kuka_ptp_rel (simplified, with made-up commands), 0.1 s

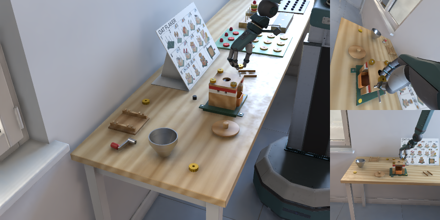R joints 43 33 130 -20 1, 414 -308 170, 1 1 -100, 72 -69 0, 16, tips 15 30 124, 22 62 126, 4 60 125. Torso joints 756. Base. Camera 1742 48 849, -74 -39 -54, -44 90 -5

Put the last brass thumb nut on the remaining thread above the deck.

PTP_REL {A1 0.20, A2 0.98, A3 0.34, A4 -1.45, A5 0.60}
GRIP(1.3)
